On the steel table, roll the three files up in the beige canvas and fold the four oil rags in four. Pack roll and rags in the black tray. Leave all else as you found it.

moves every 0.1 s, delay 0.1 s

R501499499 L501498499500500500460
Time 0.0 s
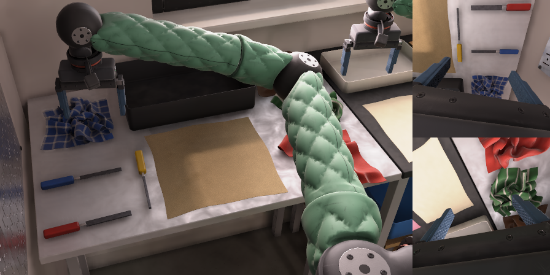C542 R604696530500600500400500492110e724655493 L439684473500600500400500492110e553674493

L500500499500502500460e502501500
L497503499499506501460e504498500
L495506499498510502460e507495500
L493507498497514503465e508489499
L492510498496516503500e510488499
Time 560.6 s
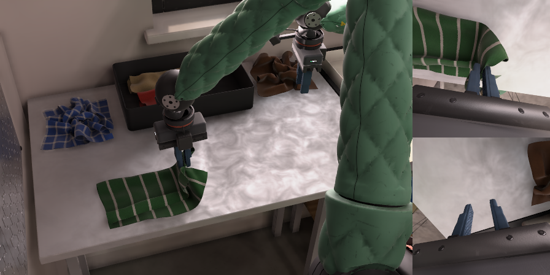C542 R564706528501600500488500599033e686658501 L485719469507600502596493529007e565573436

L480488492502500492500e470502504
L480491492503500491500e470507510
L479495492504500488500e457506506
L479499492504500486500
L479503492504500485500
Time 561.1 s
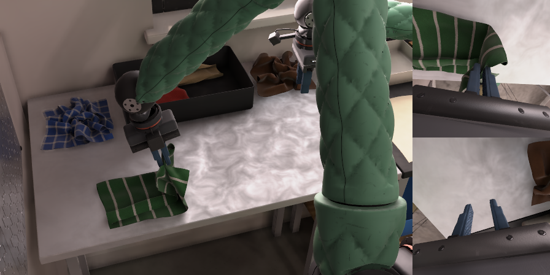C542 R564706529500600500488500599033e687658501 L473716465526596507592473528007e544572434

L480505492505500485500
L483507492505500485500
L484508493505500485500
L486508494504500487500
L488508495504499489500
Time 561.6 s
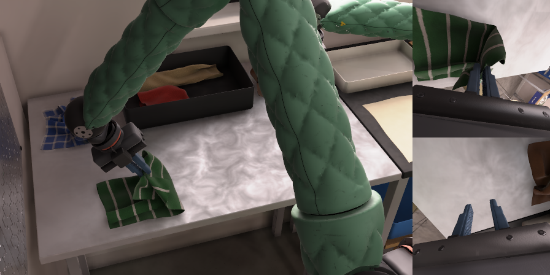C542 R564706528501600500488500599033e687658501 L463720462551585514581447524007e513576427

L492506496503499491500
L494503497502500494500
L498500498501500497500
hold
hold
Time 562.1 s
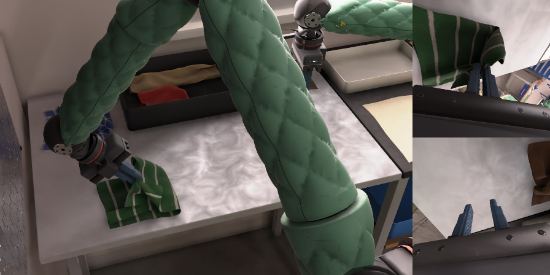C542 R564706528500600500488500599033e687658501 L460723461559579517575438523007e503580425

hold
hold
hold
hold
hold
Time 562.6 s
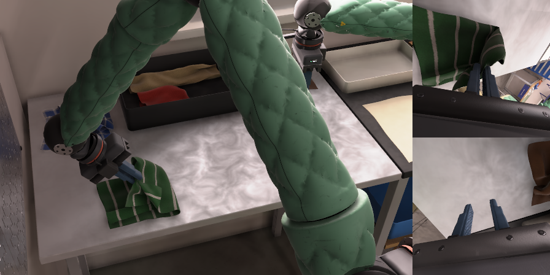C542 R564706528501600500488500599033e687658501 L460723461559579517575438523007e503580425

L498499498501500499500
L494499497501500498500
L490500495501500497500
L488501495501500496500
L488504495
L488506495
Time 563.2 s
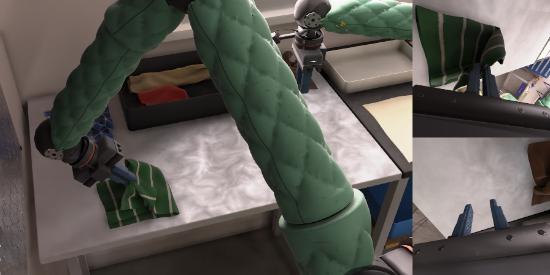C542 R564706528501600500488500599033e687658501 L455724460563575519572434522007e496583423

L491506495
L494506495500500501500
L495505497500500502500
L497503498
L499501498
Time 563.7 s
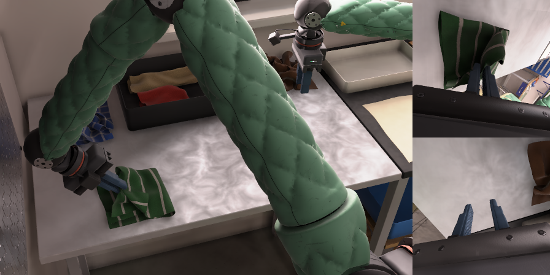C542 R564706528500600500488500599033e687658501 L451728458562576518573435522007e492586424

hold
hold
hold
hold
L498498498499500502500
L495499497499500504500
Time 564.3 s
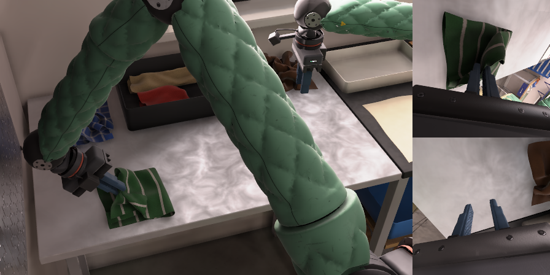C542 R564706528501600500488500599033e687658501 L450728458561577518574436523007e492586424

L493501497498500506500
L492503496498501508500
L493505496498501507500
L495507496498500505500
L496508497499500504500
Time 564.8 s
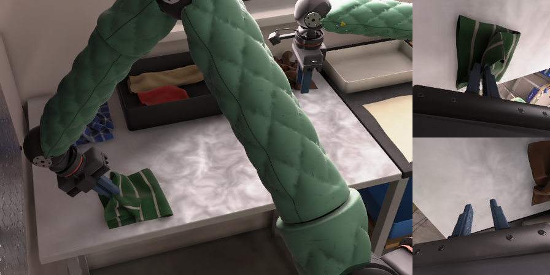C542 R564706528500600500488500599033e687658501 L446731456552584515580446524007e496586428

L497506498500500503500
L499504498
L500502498499500501500
hold
L501499499500500501500
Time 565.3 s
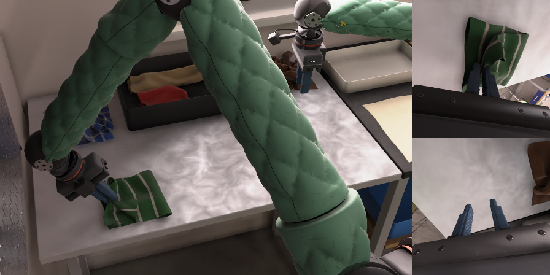C542 R564706528500600500488500599033e687658501 L444734456550586514582448525007e495588430

hold
hold
hold
L501498499500500500515
hold
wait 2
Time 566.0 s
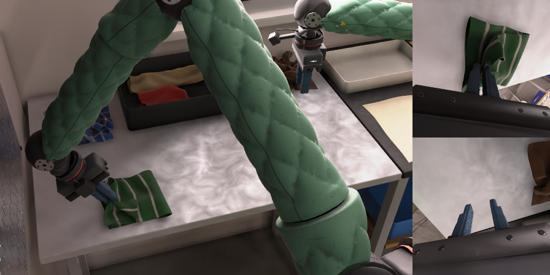C542 R564706528501600500488500599033e687658501 L444734456550586514582448525020e495588430

hold
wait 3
L496498498500500503500
L491498496499500506500
L487498495498500509500
L484497494497500511500
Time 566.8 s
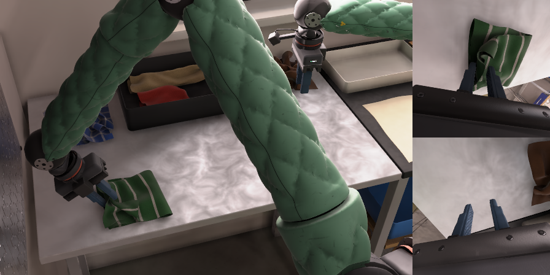C542 R564706528501600500488500599033e687658501 L442734455545589513585453525022e498587431

L483495494497500512500
L483493494497500512500
L488489495497500511500
L494485497497500510500
L500483499497500508500
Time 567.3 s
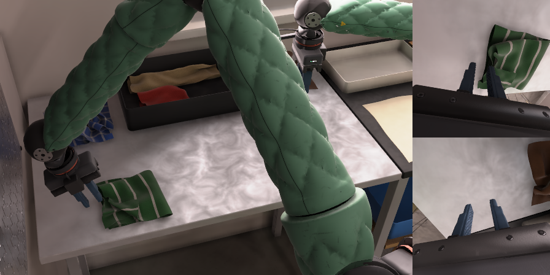C542 R564706528501600500488500599033e687658501 L433731453526596508592473527022e508585436

L502482500498500507500
L502483500498500505500
L502486499498500504500
L502489499499500504500
L502492499
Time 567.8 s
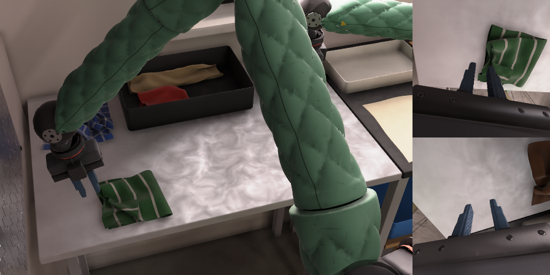C542 R564706528500600500488500599033e687658501 L434724453515599504595484528022e518582438

L502495500500500501500
hold
L501498499
hold
L502498499500500501493
L506498499499500502500
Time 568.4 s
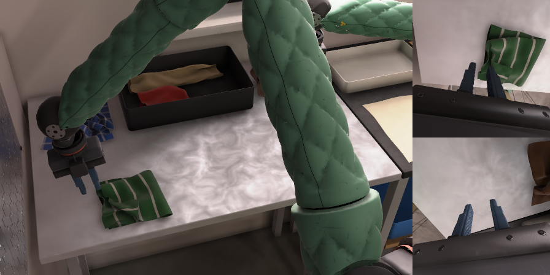C542 R564706528501600500488500599033e687658501 L434722453514599504595486528022e520582438

L511499500499500503500
L516500500499500505494
L520500500498500507500
L522500500498500508497
L522500501498500508500
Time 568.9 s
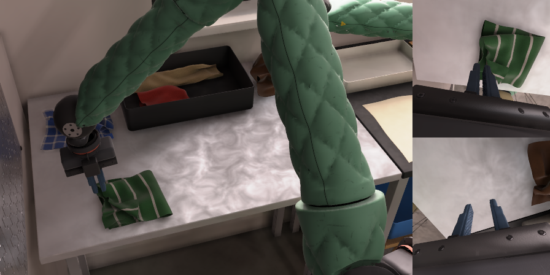C542 R564706528501600500488500599033e687658501 L441723453505600502596495528000e532580442

L522500500497500507500
L522501500497500507500
L522501501498500507500
L521500500498500507500
L521501499498500507500
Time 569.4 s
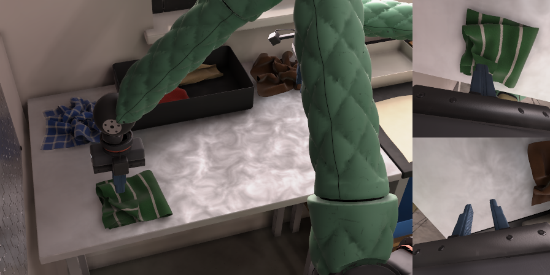C542 R564706528501600500488501599033e687658501 L452724454491600497595509528000e550581446

L521503500498500507500
L520506499498500506500
L519510497498500506500
L517512497499500505500
L516513496499500505500
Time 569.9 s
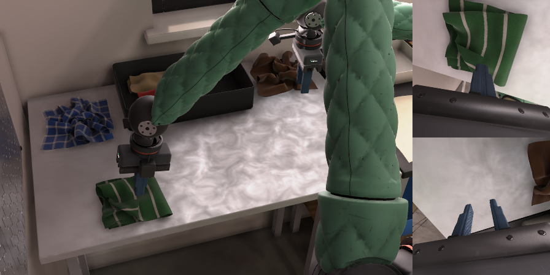C542 R564706528500600500488500599033e687658501 L463729454479598494594521528000e562584450

L509515495499500504500
L501516493
L491511492500500499500
L484505490501500497500
L481500490502500496500
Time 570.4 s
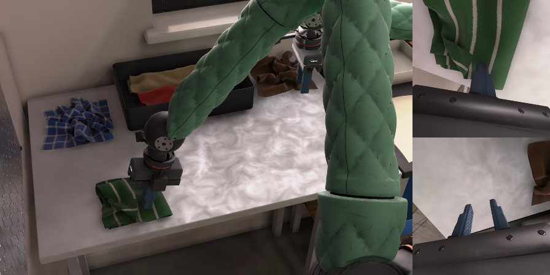C542 R564706528500600500488500599033e686658501 L463736451477597493593524527000e555585450

L481498490502500495500
L483497489502500495500
L483498489502500495500
L482498488502500494500
L483499488502500493500
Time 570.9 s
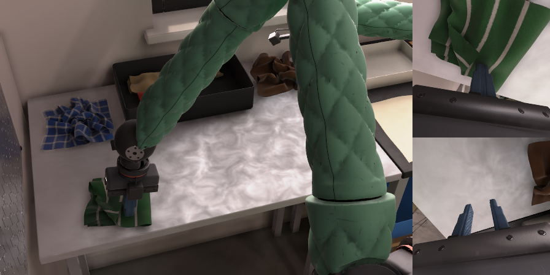C542 R564706528500600500488500599033e687658501 L453736446486599496595514528000e536582444

L484498487502500493500
L484497488502500493500
L486493489502500494500
L489488493501500496500
L493484495
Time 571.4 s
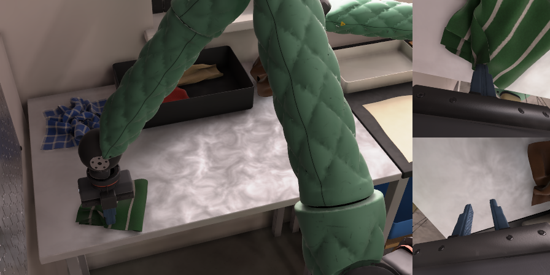C542 R564706528501600500488500599033e687658501 L444735440499600500596501528000e524580438

L496483498
L498486499
L498490499
L499494499
hold
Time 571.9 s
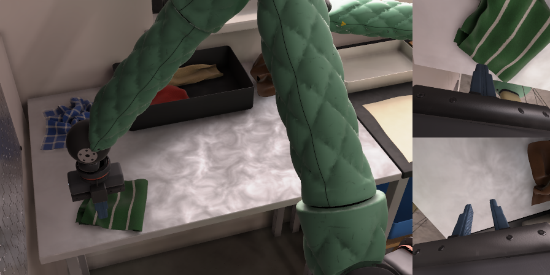C542 R564706528500600500488500599033e687658501 L441729439499600499596501528000e526579438

hold
hold
L506497503501502500536
L511497507501504500500
L515496510500506500500
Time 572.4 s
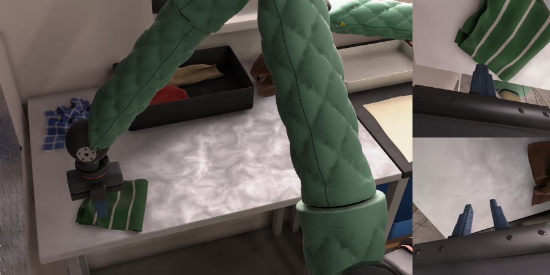C542 R564706528501600500488500599033e687658501 L443729440500600500596500527011e527578437

L518495513500507500500
L520497515500508500500
L521499515500508501500
L520502514500509502500
L519505513501508502500
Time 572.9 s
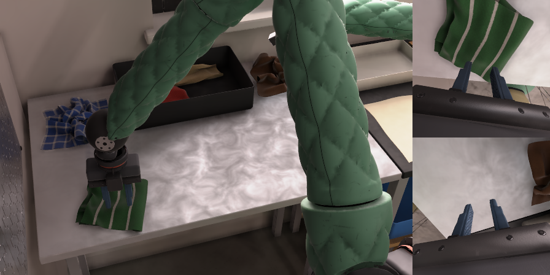C542 R564706528500600500488501599033e687658501 L452728448499600500599501513036e536576437

L517505512501507502500
L514504510500506503500
L511503508500505502500
L508502505500504501500
L505500502
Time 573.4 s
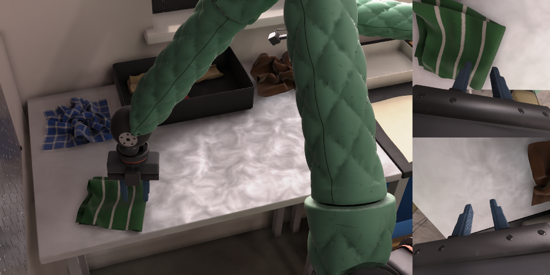C542 R564706528500600500488500599033e687658501 L459731454495600500600505501036e539576438

L502499499
hold
hold
L502503499
L502507500
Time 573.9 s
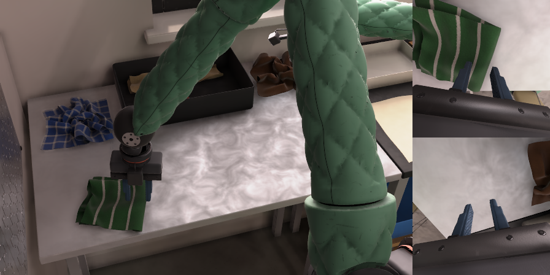C542 R564706528501600500488500599033e687658501 L460732454495600500600505500036e539576438

L502509500
L502509500
L502505499
hold
hold
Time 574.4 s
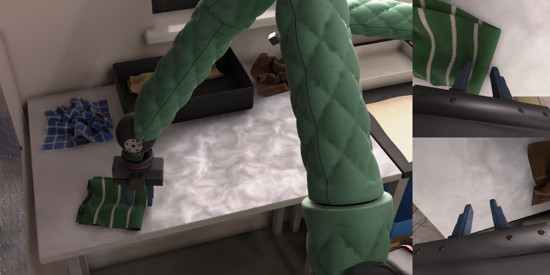C542 R564706528501600500488500599033e687658501 L461737455495600500600505500036e536578439

L501501499500500501500
L501504499
L501503499500501501500
hold
L501499498500500500500
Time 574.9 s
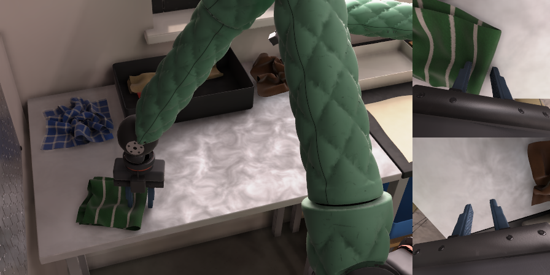C542 R564706528501600500488500599033e687658501 L461738454493600500600507499036e535578439

hold
L501498499
hold
hold
hold
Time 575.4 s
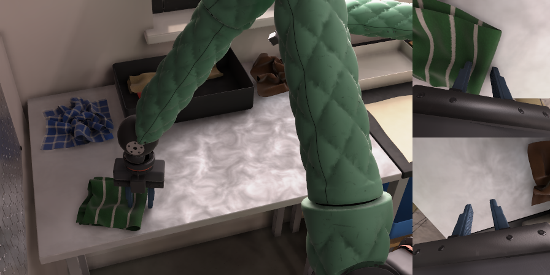C542 R564706528500600500488500599033e687658501 L461738454494600500600506499036e535578439

L501500499
hold
L501500499
hold
L501500499
hold
L501500499
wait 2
L501500499
L500500499500500500493
L499500499
L498500499500500500493
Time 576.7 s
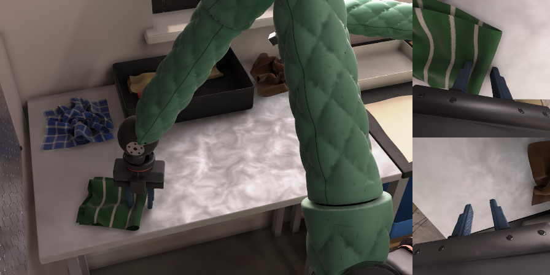C542 R564706528500600500488500599033e687658501 L460738454493600500600507499029e534579440

L498500499500500499493
L498500499500500499493
L498501499500500500493
L498501499500500500493
L498501498500500500494
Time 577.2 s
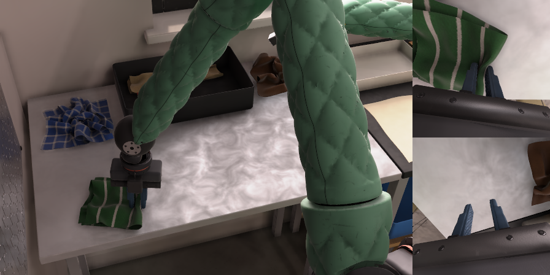C542 R564706528500600500488500599033e687658501 L459738455493600500600507499014e534579440

L497501498501500500495
L497501499
L498501499500500500500
hold
L501501499500500500496
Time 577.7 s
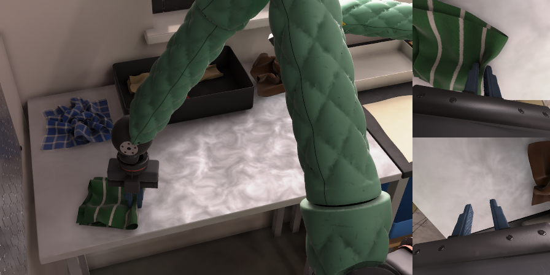C542 R564706528501600500488500599033e687658501 L457738454493600500600507499011e533579440

hold
hold
hold
hold
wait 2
L501492499499500499500
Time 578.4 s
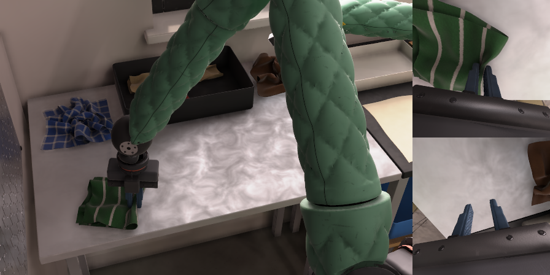C542 R564706528500600500488500599033e687658501 L457738454493600500600507500010e532579440

L500481501
L501469506499500499497
L503461510499498498500
L504458514500497498500
L504460516501497498497
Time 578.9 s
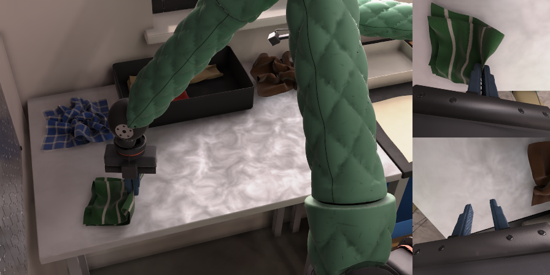C542 R564706528500600500488500599033e687658501 L458725458496600498600504501004e546576439

L504462518501497498500
L506464519500496497500
L509466523500496497500
L511468527501496497500
L514472529501496497500
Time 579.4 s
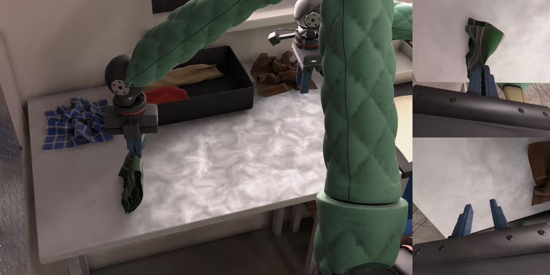C542 R564706528501600500488500599033e687658501 L461706469501600499600499508004e559575438

L516475531501496496500
L518479533501496496500
L518482533502496496500
L519482534502496496500
L519481533501496496500
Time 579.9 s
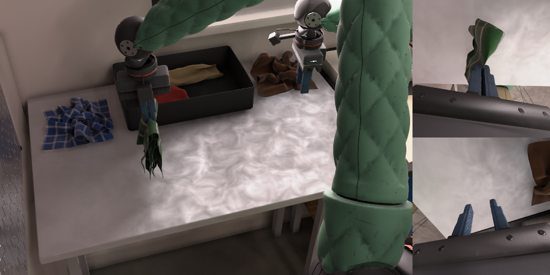C542 R564706528501600500488500599033e687658501 L469695487507600501599493515004e567577440

L520481534501496496500
L519483534501496496500
L520484534501496496500
L520485534501496496500
L521487535502497496500e498510512
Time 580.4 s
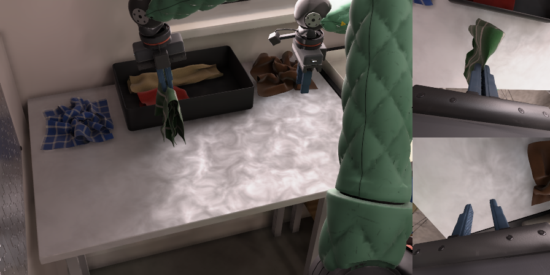C542 R564706528501600500488500599033e687658501 L479686506514599503596486522004e572580444

L522490535502498495500
L523492535502498495500
L524495535501498496500
L524497535501499496500
L525498536501499496500
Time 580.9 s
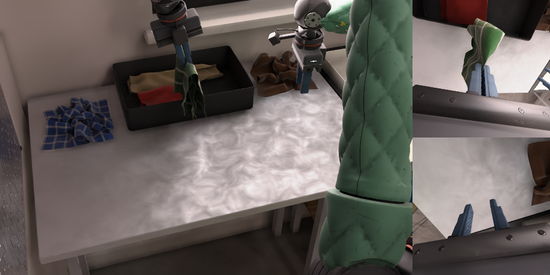C542 R564706528501600500488500599033e687658501 L491683525521598506594478525004e573584448

L524498535502499496500
L525498535502499495500e492515517
L524498534502499495500e490515517
L524498535502499496500e498524523
L524498534501499496500e505531528
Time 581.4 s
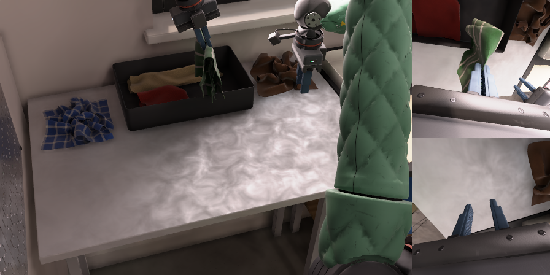C542 R564706528501600500488500599033e687658501 L503683545529595508592470526003e573589454

L526499535501499496500e501529526
L525503534502500495500e493524523
L522509530502499494500e495528525
L516517520502499495500e500532526
L511523511502500496500e498528522
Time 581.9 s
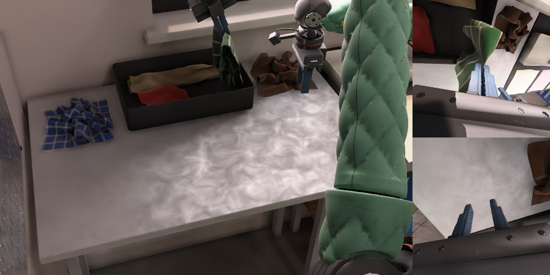C542 R564706528500600500488500599033e687658501 L515686562537592510589462527003e576601464

L507520504502500497500
L504514501501500498500
L503506499
hold
hold
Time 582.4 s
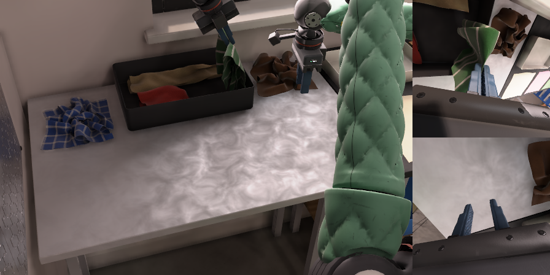C542 R564706528501600500488500599033e687657501 L518695564540591511587458526003e576604466

hold
hold
hold
hold
hold
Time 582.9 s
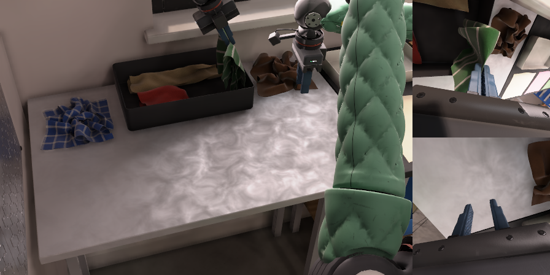C542 R564706528500600500488500599033e687658501 L518695564540591511587458526003e576604466

hold
hold
hold
hold
hold
